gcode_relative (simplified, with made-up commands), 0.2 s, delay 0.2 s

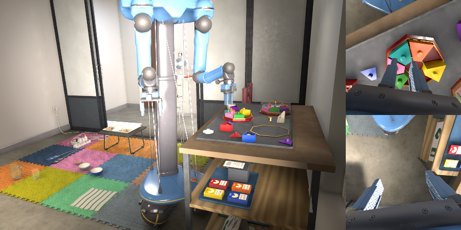R 384 -238 936, 2 0 -100, 51 86 1, 94. L 359 289 927, 0 0 -100, -19 98 0, 28. Base. Camera 1707 -623 1268, -90 35 -25, 37 93 -5

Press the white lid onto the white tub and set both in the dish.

T2 G91 G1 X0.0 Y-0.3 Z0.9
